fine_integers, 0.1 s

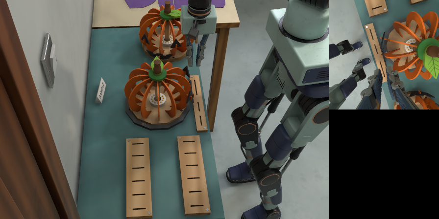R 365 -5 990, 0 -1 -100, 99 -15 0, 12. Base. Camera 641 892 1848, -13 -63 -76, -98 19 1
36502,-461,98971,23731,20489,-52,1199,0,0,0

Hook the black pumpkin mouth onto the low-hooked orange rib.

34815,-233,103071,23731,20489,-52,4999,7,-2,0
